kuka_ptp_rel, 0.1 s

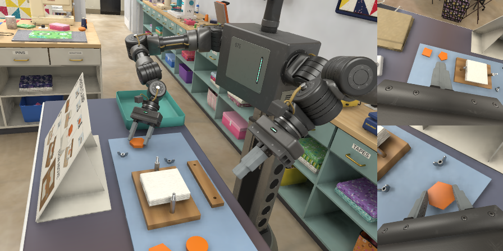R joints 79 31 -100 115 -39 -41 -65, 550 -59 36, 54 44 -72, 63 -78 0, 54. L joints 132 78 -115 114 -61 -5 -64, 555 478 269, 70 -12 -71, -17 -98 0, 0. Torso joints 771. Base. Camera 929 819 628, -50 -73 -47, -85 52 10

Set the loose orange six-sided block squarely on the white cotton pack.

R: PTP_REL {A1 1.41, A2 -1.32, A3 0.70, A4 -0.34, A5 -1.50, A6 1.60, A7 0.94}
R: GRIP(44.3)
